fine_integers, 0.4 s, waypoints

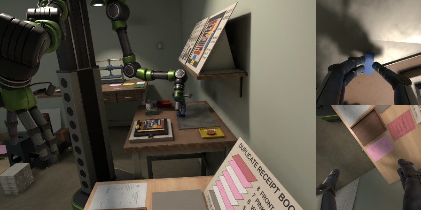R 530 -682 272, 0 0 -100, 100 0 0, 126, tips 0 -75 146, 12 74 147, -12 74 147. L 488 237 39, 4 6 -100, 4 -100 -6, 15, tips 0 17 145, 12 -15 146, -12 -14 147. Base. Camera 1013 -891 473, -50 82 -29, 86 50 -7
52980,-68224,27239,-22195,-22190,19,12610,0,-7487,14558,1152,7365,14673,-1152,7365,14673,48787,23698,3911,-30801,-589,-682,1462,0,1735,14488,1152,-1468,14597,-1152,-1407,14656,0,0,0

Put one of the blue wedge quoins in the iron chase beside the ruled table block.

52940,-68280,27267,-22209,-22205,11,12610,0,-7483,14560,1152,7360,14675,-1151,7360,14675,47723,18388,9579,-30159,-2440,-2799,111,0,565,14061,1152,-655,14287,-1151,-474,14308,-40,-4,-12
